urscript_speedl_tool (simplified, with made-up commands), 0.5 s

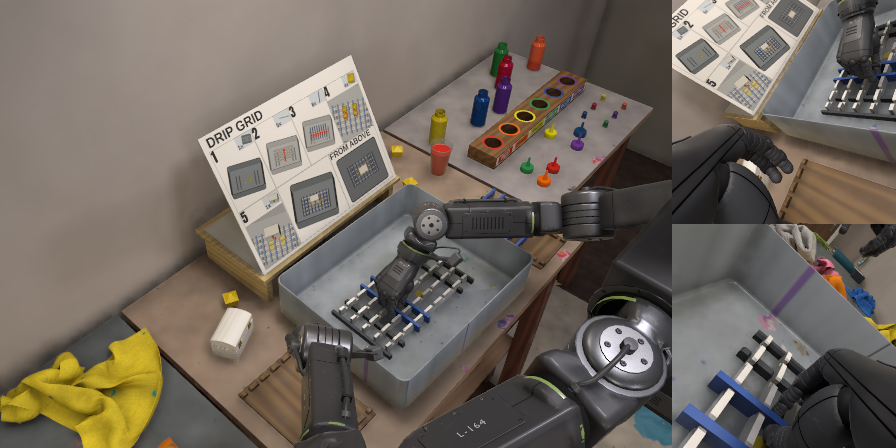R 124 1035 807, 0 100 -3, -72 -2 -69, 2, tips 13 29 104, 15 49 105, 6 38 53, -8 36 48, -19 35 43. L -29 899 589, 0 100 0, 27 0 -96, 44, tips 12 -11 104, 20 -67 105, 5 -68 105, -8 -34 55, -18 -33 50. Base. Camera 1060, 0 70 71, 100 0 0

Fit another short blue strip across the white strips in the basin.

right: speedl(in_tool([0.015, -0.066, -0.152, 0.00, -0.01, 0.39]), a=5)
right: rq_move(236)
right: set_thumb([0.000, -0.002, 0.000])
right: set_index([-0.002, 0.001, 0.000])
right: set_middle([0.000, -0.001, 0.008])
right: set_ring([0.000, -0.003, 0.007])
right: set_little([0.001, -0.004, 0.011])
left: speedl(in_tool([0.000, 0.000, 0.000, 0.00, 0.00, 0.00]), a=5)
left: rq_move(116)
left: set_thumb([0.000, 0.000, 0.000])
left: set_index([0.000, 0.000, 0.000])
left: set_middle([0.000, 0.000, 0.000])
left: set_ring([0.000, 0.000, 0.000])
left: set_little([0.000, 0.000, 0.000])
set_base([0.000, 0.000, 0.000])
